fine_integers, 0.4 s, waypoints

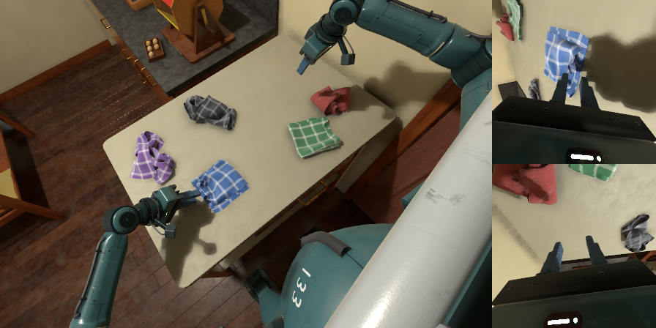R 545 -342 1002, 34 6 -94, -18 98 0, 45. L 444 147 868, 8 -71 -70, -4 70 -72, 23. Base. Camera 153 85 1505, 41 -17 -90, -56 -83 -9
54472,-34182,100173,-2470,27833,444,4462,44391,14727,86776,-1064,28430,-12002,2261,0,0,0

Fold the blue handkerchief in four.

54468,-34180,100178,-2470,27833,434,4462,44355,16331,89390,-1075,29399,-9528,1937,5,-8,-1
